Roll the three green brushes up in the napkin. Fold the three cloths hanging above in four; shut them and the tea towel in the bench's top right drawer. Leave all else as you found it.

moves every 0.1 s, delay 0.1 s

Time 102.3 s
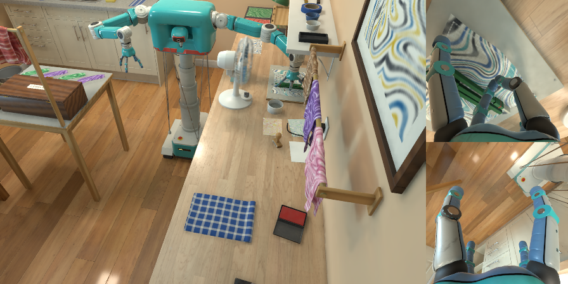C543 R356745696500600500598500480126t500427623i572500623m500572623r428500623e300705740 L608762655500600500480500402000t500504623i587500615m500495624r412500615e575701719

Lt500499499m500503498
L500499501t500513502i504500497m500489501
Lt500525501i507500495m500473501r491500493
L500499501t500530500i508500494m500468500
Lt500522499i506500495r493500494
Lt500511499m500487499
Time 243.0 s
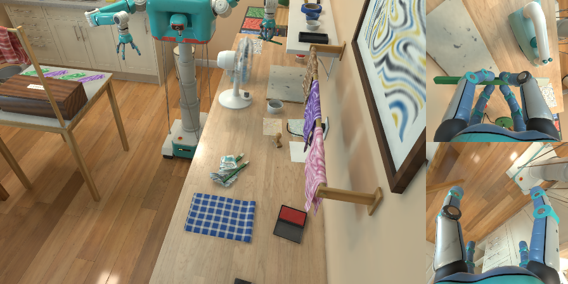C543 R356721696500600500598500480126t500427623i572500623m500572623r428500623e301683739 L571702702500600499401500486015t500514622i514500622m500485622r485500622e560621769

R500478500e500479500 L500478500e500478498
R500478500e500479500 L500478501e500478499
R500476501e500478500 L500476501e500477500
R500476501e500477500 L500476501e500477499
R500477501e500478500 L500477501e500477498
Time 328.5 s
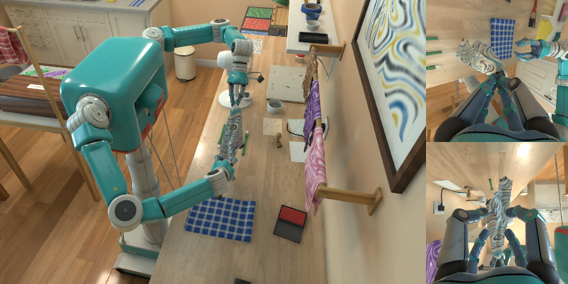C543 R503716453517553583438440551043t500472623i528500623m500528623r472500623e429684377 L513680503489585448558463427000t500506625i506500628m500493625r493500628e499646600

hold
hold
hold
hold
hold
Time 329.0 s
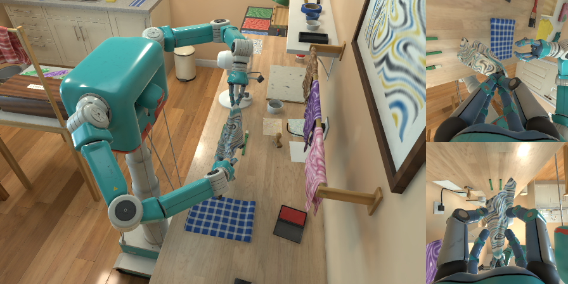C543 R503716453517553583438440551043t500472623i528500623m500528623r472500623e429684377 L513680503489585448558463427000t500506625i506500628m500493625r493500628e499646600

hold
hold
hold
hold
hold
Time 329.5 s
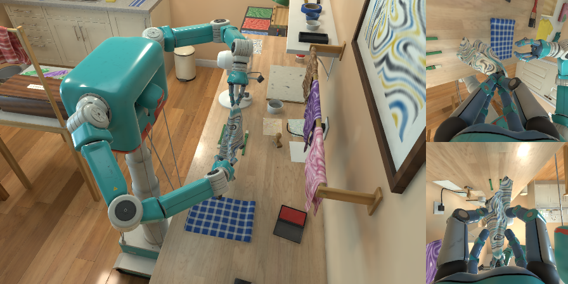C543 R503716453517553583438440551043t500472623i528500623m500528623r472500623e429684377 L513680503489585448558463427000t500506625i506500628m500493625r493500628e499646600

hold
hold
hold
hold
hold
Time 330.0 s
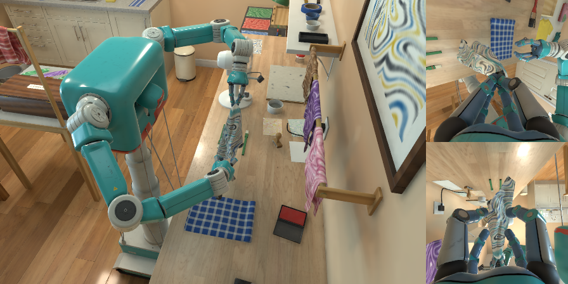C543 R503716453517553583438440551043t500472623i528500623m500528623r472500623e429684377 L513680503489585448558463427000t500506625i506500628m500493625r493500628e499646600

hold
hold
hold
hold
hold
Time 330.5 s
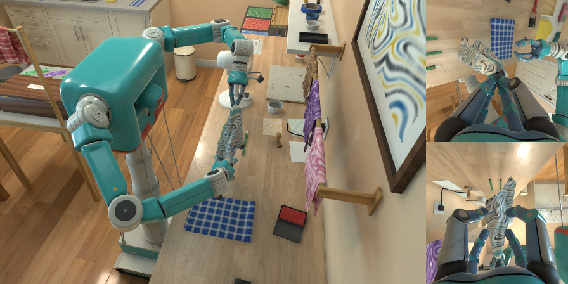C543 R503716453517553583438440551043t500472623i528500623m500528623r472500623e429684377 L513680503489585448558463427000t500506625i506500628m500493625r493500628e499646600

hold
hold
hold
hold
hold
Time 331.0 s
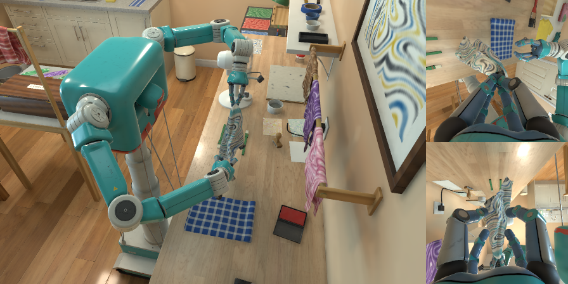C543 R503716453517553583438440551043t500472623i528500623m500528623r472500623e429684377 L513680503489585448558463427000t500506625i506500628m500493625r493500628e499646600

hold
hold
hold
hold
hold
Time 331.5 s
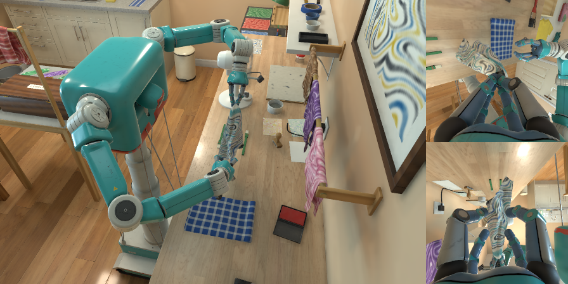C543 R503716453517553583438440551043t500472623i528500623m500528623r472500623e429684377 L513680503489585448558463427000t500506625i506500628m500493625r493500628e499646600

hold
hold
hold
hold
hold
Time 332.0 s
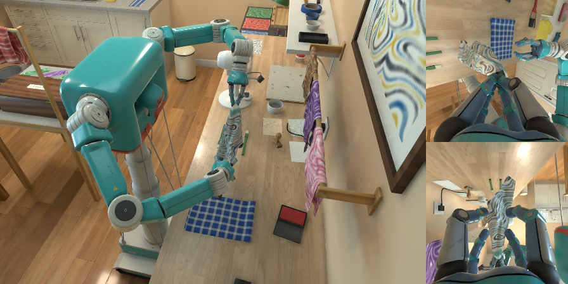C543 R503716453517553583438440551043t500472623i528500623m500528623r472500623e429684377 L513680503489585448558463427000t500506625i506500628m500493625r493500628e499646600

hold
hold
hold
hold
hold
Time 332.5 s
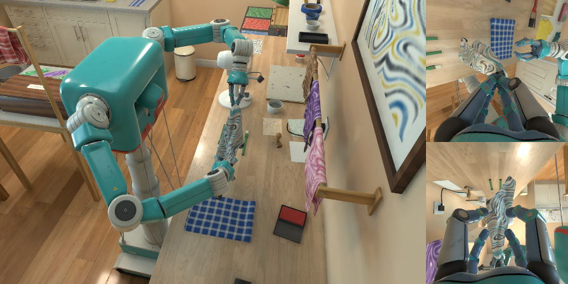C543 R503716453517553583438440551043t500472623i528500623m500528623r472500623e429684377 L513680503489585448558463427000t500506625i506500628m500493625r493500628e499646600

hold
hold
hold
hold
hold
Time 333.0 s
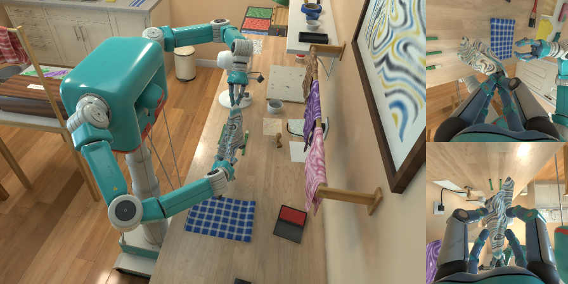C543 R503716453517553583438440551043t500472623i528500623m500528623r472500623e429684377 L513680503489585448558463427000t500506625i506500628m500493625r493500628e499646600

hold
hold
hold
hold
hold
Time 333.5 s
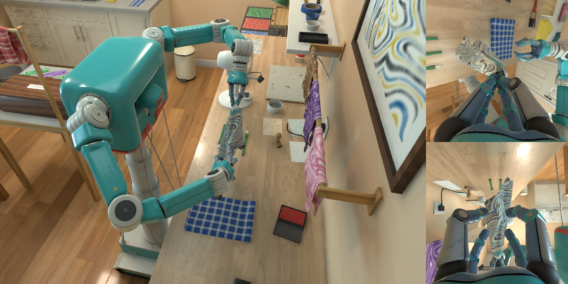C543 R503716453517553583438440551043t500472623i528500623m500528623r472500623e429684377 L513680503489585448558463427000t500506625i506500628m500493625r493500628e499646600

hold
hold
hold
hold
hold
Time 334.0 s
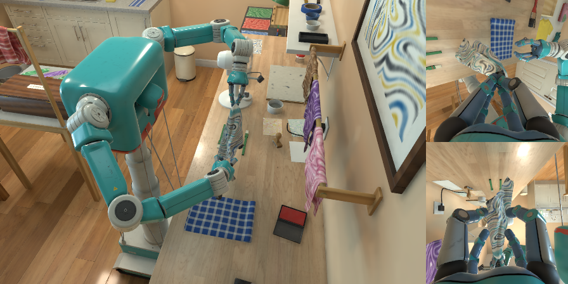C543 R503716453517553583438440551043t500472623i528500623m500528623r472500623e429684377 L513680503489585448558463427000t500506625i506500628m500493625r493500628e499646600

hold
hold
hold
hold
hold
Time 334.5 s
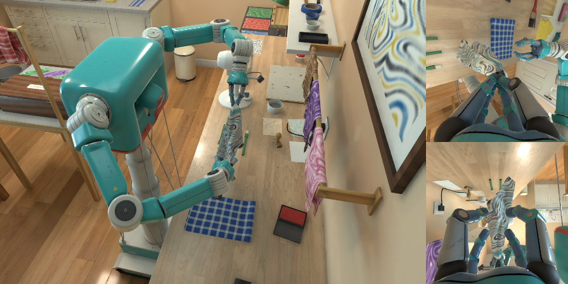C543 R503716453517553583438440551043t500472623i528500623m500528623r472500623e429684377 L513680503489585448558463427000t500506625i506500628m500493625r493500628e499646600

hold
hold
R499498502500499499500t500505499i497500500m500497500r503500500 L500499500501506498500
R500498503i496500500m500496500r504500500 L501498499501513496500
R500498503500498500500t500504500r504500500 L501498498501516495500
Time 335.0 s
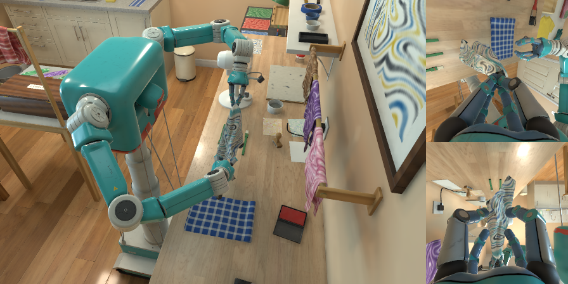C543 R503716454516553583438440550039t500474623i527500623m500527623r473500623e430684377 L513680503488585449552462424000t500506625i506500628m500493625r493500628e499646599

R500498503t500503499i496500499m500496499r505500499 L501498498502516495500
R500498504500498500500t500500501i499500500m500499500r502500500 L501498498502516495500
R500498504500498500500t500503499i495500499m500495499r505500499 L501498499501516494500
R500498504501498500500t500499501i501500501m500501501r499500501 L501498499501516494500
R500497504501498500500t500499500i501500501m500501501r499500501 L501498499501515495500
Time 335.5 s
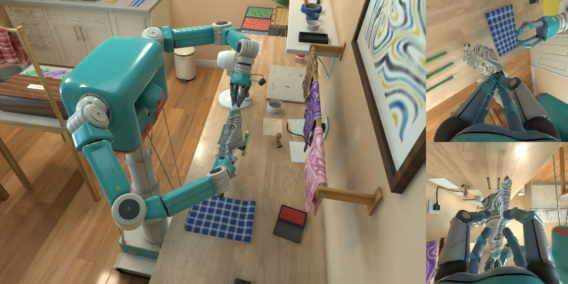C543 R504716455513553584436440548030t500478623i522500622m500522622r478500622e432684379 L514680502482588456524460411000t500506625i506500628m500493625r493500628e500646594

R500497503500498500500 L500498498502515495500
R500498503500498500500 L501498498502516495500
R500499503500498500500 L501498498501516495500
R500498503500498500500 L500498499501515495500
R500498504500498500500 L500498499501515495500r526500485
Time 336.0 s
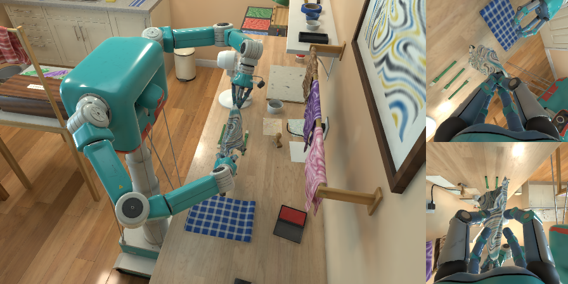C543 R504715457510552585435439545034t500476623i523500623m500523623r477500623e434685380 L515680501478591464494462408000t500506625i506500628m500493625r493500628e502646588

R500498504500498500500 L501498499502516495500
R500498503500498500500 L501498498502516495500
R500498503501498499500 L500498498501516495500
R500498503501498499500 L500498499501515495500
R499497504500498500500 L500498499502515495500
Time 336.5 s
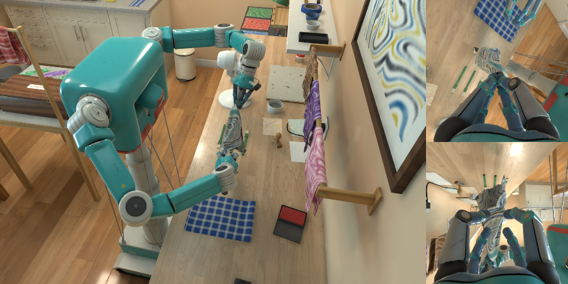C543 R505715458507551585433439542034t500476623i523500623m500523623r477500623e436685382 L516680501477594473464466413000t500506625i506500628m500493625r493500628e502644582

R500497503500498500500 L500498498502516495500
R500498503500498500500 L501498498501516495500
R500498503500498500500 L501498498501516495500
R500498504500498500500 L501498499501515494500
R500498504500498500500 L500498499501515494500
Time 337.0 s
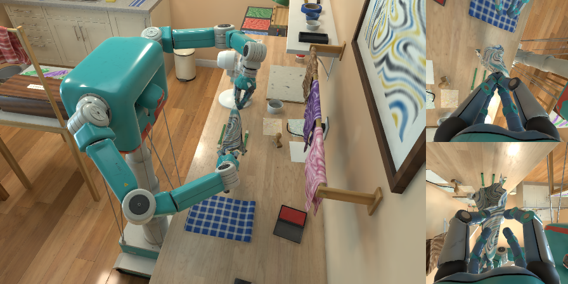C543 R505715460504552586431439540034t500476623i523500623m500523623r477500623e438685384 L517680500479596482437473427000t500506625i506500628m500493625r493500628e503642577

R499498504501498500500 L499498499502516495500
R500498503 L500498499502516495500
R500498503500498500500 L501498498501515495500
R500497503 L500498498501515495500
R500498504500498500500 L500499499502516495500
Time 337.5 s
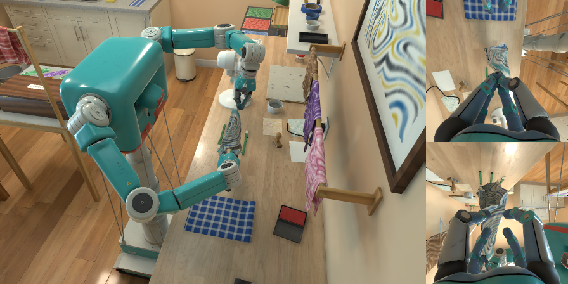C543 R506714462501551586430439537034t500476623i523500623m500523623r477500623e440685385 L518679499484598490417481448000t500506625i507500628m500493624r493500628e503641572

R500499503500498500500 L500498499502516495500
R500498503500498500500 L500498498501516495500
R500497503500498500500 L500498499501516495500
R500498504500498500500 L500498499501516495500
R500498504501498500500 L500498499502515495500
